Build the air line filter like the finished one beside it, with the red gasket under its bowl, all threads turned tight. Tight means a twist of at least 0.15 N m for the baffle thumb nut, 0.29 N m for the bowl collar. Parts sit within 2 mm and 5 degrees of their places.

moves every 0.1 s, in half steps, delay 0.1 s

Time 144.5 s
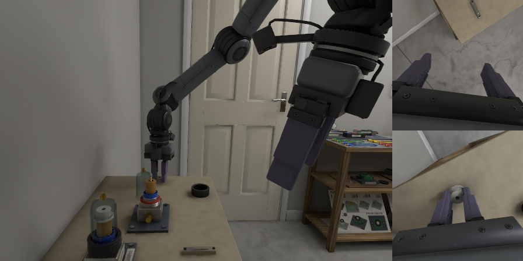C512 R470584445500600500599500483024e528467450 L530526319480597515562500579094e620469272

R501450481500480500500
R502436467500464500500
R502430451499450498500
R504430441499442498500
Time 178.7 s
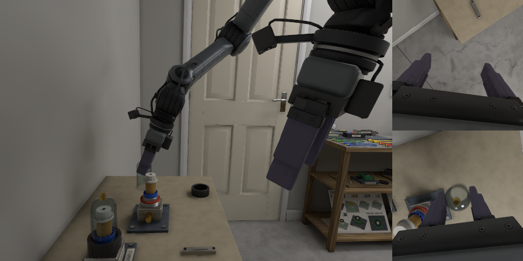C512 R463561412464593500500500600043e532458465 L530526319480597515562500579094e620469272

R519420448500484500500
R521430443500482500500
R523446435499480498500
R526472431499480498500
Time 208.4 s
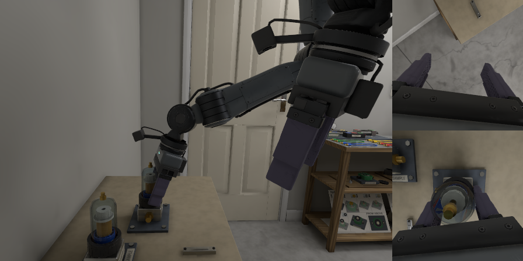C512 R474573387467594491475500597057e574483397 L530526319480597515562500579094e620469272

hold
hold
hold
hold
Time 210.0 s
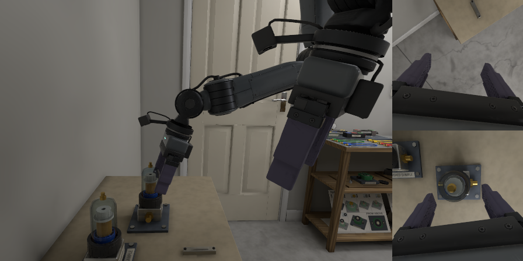C512 R478561389467594492477500597086e580484408 L530526319480597515562500579094e620469272

R525442529
R527446549e543488504
R529450564e543486490
R527454570e536486471
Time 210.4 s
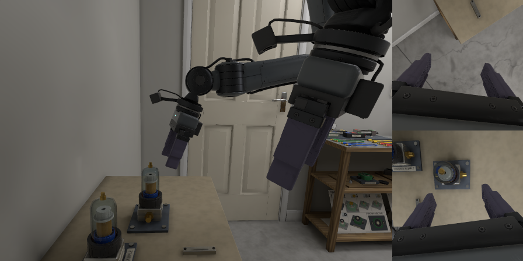C512 R484548397467594492477500597086e590481409 L530526319480597515562500579094e620469272

R526458563e523488455
R518470545e513492465
R509486525e504496486
R503494510e502498499
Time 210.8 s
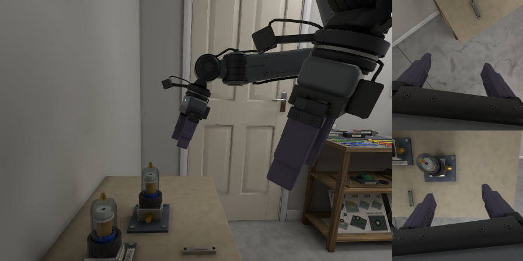C512 R489541409467594492477500597086e595479401 L530526319480597515562500579094e620469272

Re501500502
hold
R500502500
hold
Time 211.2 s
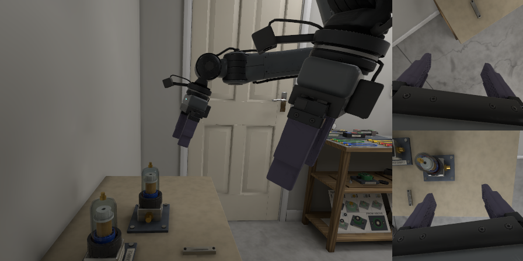C512 R489540409467594492477500597086e596478401 L530526319480597515562500579094e620469272

hold
hold
hold
hold
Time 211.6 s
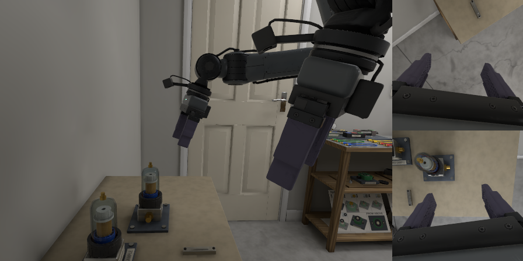C512 R489540410467594492477500597086e596478401 L530526319480597515562500579094e620469272

hold
hold
hold
hold
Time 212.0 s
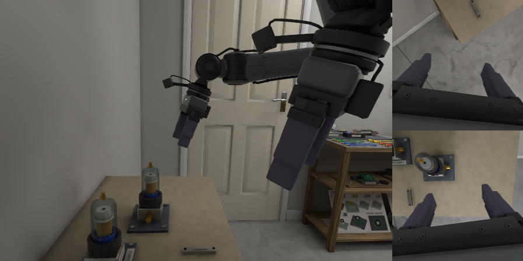C512 R489540410467594492477500597086e595478401 L530526319480597515562500579094e620469272

done
